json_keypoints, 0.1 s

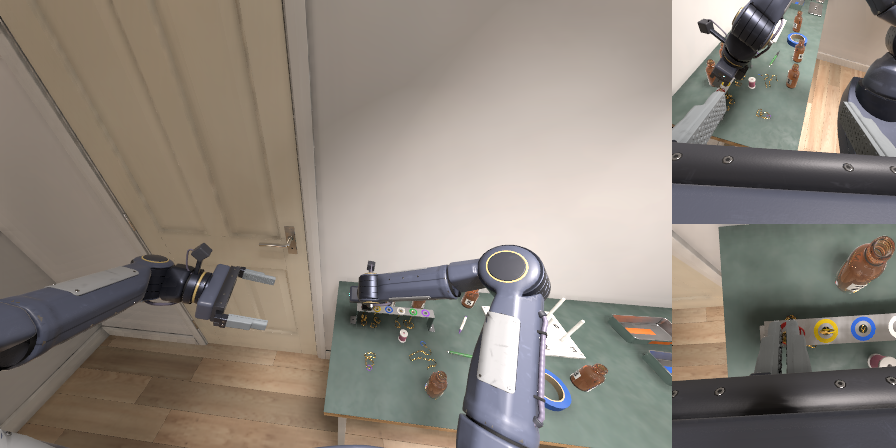R 559 -143 922, 49 -8 -87, -15 -99 0, 4. L 379 129 1187, 0 -92 -40, -100 -3 7, 110. Base. Camera 61 -5 1609, 82 -5 -57, -6 -100 0
{"right": {"points": [500.7, -133.7, 1026.8, 560.8, -130.7, 922.3, 557.1, -154.8, 922.3]}, "left": {"points": [378.6, 239.2, 1235.5, 313.9, 127.2, 1192.1, 443.5, 131.4, 1182.6]}, "base": [0.0, 0.0, 0.000]}

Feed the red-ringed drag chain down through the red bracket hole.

{"right": {"points": [500.6, -134.0, 1026.5, 562.4, -121.1, 922.1, 555.6, -164.9, 922.1]}, "left": {"points": [378.6, 239.4, 1235.4, 313.9, 127.3, 1192.1, 443.4, 131.5, 1182.6]}, "base": [-0.1, 0.0, 0.000]}
